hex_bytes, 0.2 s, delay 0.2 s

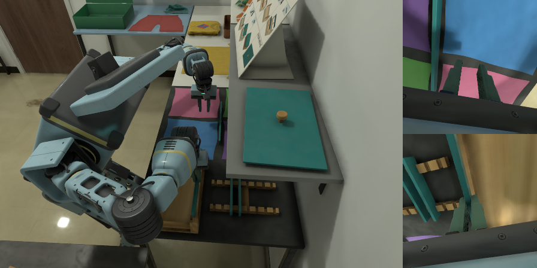R -36 809 604, 15 99 -3, -98 15 9, 7. L -7 811 1004, 0 100 1, -100 0 9, 26. Base. Camera 910, -2 70 72, 100 3 0

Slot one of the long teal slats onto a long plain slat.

7F87F780C7BD801800FFF800800800800800800C3D800800800
